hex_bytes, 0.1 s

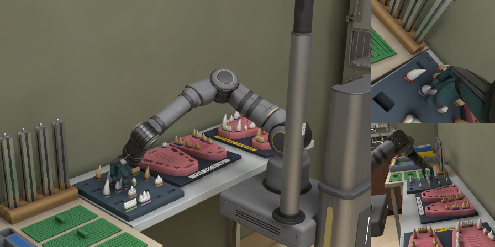R -201 764 1539, 0 100 0, -71 0 71, 12, tips 13 24 104, 17 49 105, 3 49 106. Base. Camera 1605, 0 34 94, 100 0 0

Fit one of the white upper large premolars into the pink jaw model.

78582174B7FF7FF752FFF800800800800800800800800800800800800
